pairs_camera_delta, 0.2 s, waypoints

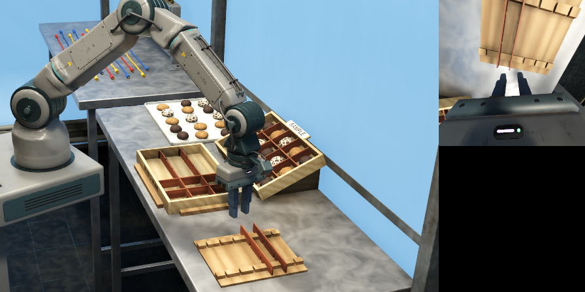R 45 147 1573, -4 91 41, -79 22 -57, 24. Base. Camera 1706, 4 -91 -41

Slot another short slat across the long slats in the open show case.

position x=+23 y=+23 z=-41 rotation rx=-0.6 ry=+13.7 rz=+5.6 | base forward=+0 left=+0 turn_left=+0.0
